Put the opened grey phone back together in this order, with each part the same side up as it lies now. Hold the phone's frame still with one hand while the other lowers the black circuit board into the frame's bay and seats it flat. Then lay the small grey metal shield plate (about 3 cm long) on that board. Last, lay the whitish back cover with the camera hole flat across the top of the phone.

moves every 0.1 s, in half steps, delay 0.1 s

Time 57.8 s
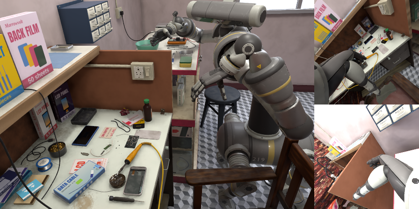C530 R503578552498522403401513505081t513490603i518589604m503590605r489590602l476588586e572603647 L540595422500600500598500481080t513510603i518411604m503411605r489410602l476412586e606614403

hold
R503504510500502496500 L496500500
R508510525501504488500 L492500497e506488498
R516514539501504478500 L490500495502500500500e512484499
R523516550502506472500 L488500495e512484497
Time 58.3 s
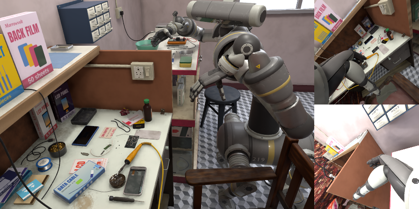C530 R505580557498523403403522507081t513490603i518589604m503590605r489590602l476588586e578600650 L538595422500600501598500480080t513510603i518411604m503411605r489410602l476412586e607612403

R529518556502508466500 L484500495502500500500e508482497
R534516558502508462500 L480500493e502484494
R541510555502508462500 L481502491502500498500e500478494
R543510551502508462500 L479504491e502474494
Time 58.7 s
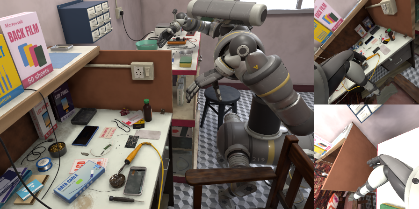C530 R513583569498525403413547514081t513490603i518589604m503590605r489590602l476588586e593590653 L535595420501600502598500480080t513510603i518411604m503411605r489410602l476412586e608608401

R541508547501506460500 L472504492502500498500e499484492
R547500543501504460500 L471500490
R556496540500504462500 L473502486502500500500
R552504539499506460500 L467510488
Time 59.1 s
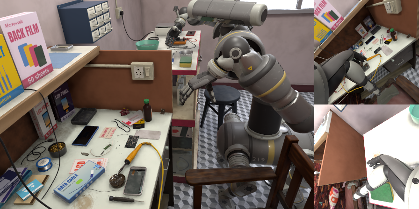C530 R524584579501525403431571518081t513490603i518589604m503590605r489590602l476588586e606580654 L529596418502600504598499480080t513510603i518411604m503411605r489410602l476412586e606605399

R550504537499504460500 L463510488500500496500
R556496534496504462500 L467508484
R556496534496504462500 L465510484500500498500
R556502536496504462500 L463512486500500496500
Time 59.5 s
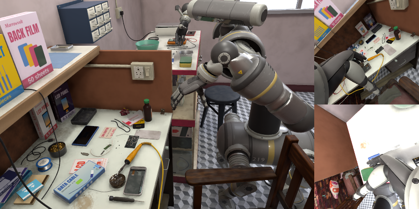C530 R535584587504522403456588518081t513490603i518589604m503590605r489590602l476588586e618569651 L521598415504600504598497480080t513510603i518411604m503411605r489410602l476412586e601602397

R556506536494506462500e548466477 L463514484500498496500
R556504534492508461500e546468475 L465514484498498496500e479484491
R556508534492508461500 L465514484498500496500
R556512534492510463500 L465514486498500498500
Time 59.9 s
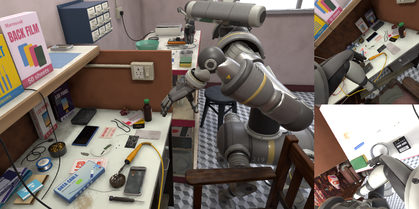C530 R547585594504515401485598514081t513490603i518589604m503590605r489590602l476588586e629561645 L513601411508600504598493481080t513510603i518411604m503411605r489410602l476412586e596599395

R558516534492512463500 L467518484498500498500e472496494
R556520536490514463500 L465520484498500496500
R556524534490516465500 L465520484498498496500
R558526530490518467500 L467518484
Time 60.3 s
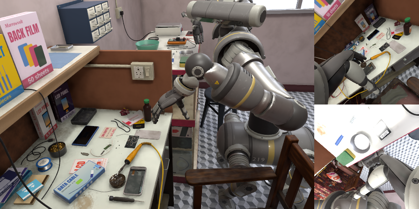C530 R560589602496508400513599507081t513490603i518589604m503590605r489590602l476588586e638553638 L505605408511599503598490482080t513510603i518411604m503411605r489410602l476412586e591597394

R558528528490520469500 L469520486498500500500
R558530526490522469500 L469522484498500498500
R559532522490522469500 L469522484
R559534518490522469500 L471524484498498500500
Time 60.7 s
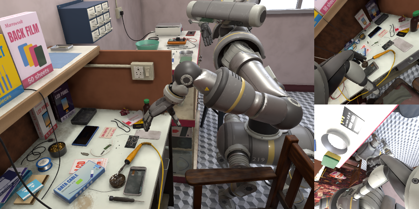C530 R572596607481502402536593495081t513490603i518589604m503590605r489590602l476588586e645547629 L498610404512599502598489482080t513510603i518411604m503411605r489410602l476412586e587595393

R559538516490524471500 L471524484
R559540512492524471500 L471524484
R558544506492524469500 L473526482
R556548500492524469500 L473526482
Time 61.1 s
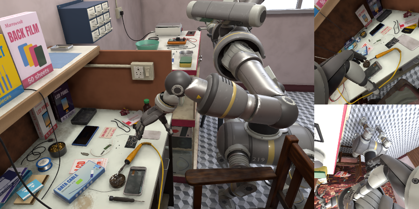C530 R585604610463501407553582480081t513490603i518589604m503590605r489590602l476588586e648542623 L492615400512599501598489483080t513510603i518411604m503411605r489410602l476412586e583594392

R550556495494524470500 L473526484498498502500
R545566491496522468500 L473528484
R535578484498518466500 L475528482
R525592478500516464500 L477528483500500502500
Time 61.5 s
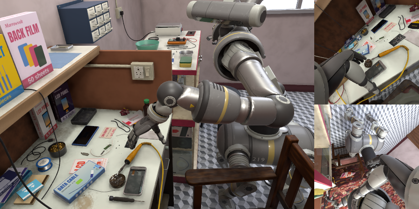C530 R594619608448508415567566466081t513490603i518589604m503590605r489590602l476588586e646540624 L486621397511599501598489484080t513510603i518411604m503411605r489410602l476412586e580593392

R514606467502512464500 L477528485
R503618456504508466500 L479528485500498504500
R491622445504506470500 L481528485
R482618437506504476500 L483528485500498504500
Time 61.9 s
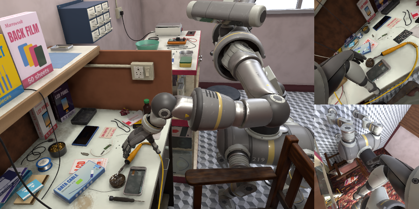C530 R595645599446523419579548461081t513490603i518589604m503590605r489590602l476588586e635551639 L481628393509600501598491484080t513510603i518411604m503411605r489410602l476412586e577592392

R475612424505506482500 L483528485
R469606414505508486500 L485526485498500504500
R470598406505510490500 L489524485498500504500
R470588400504512494500 L491524485500498504500
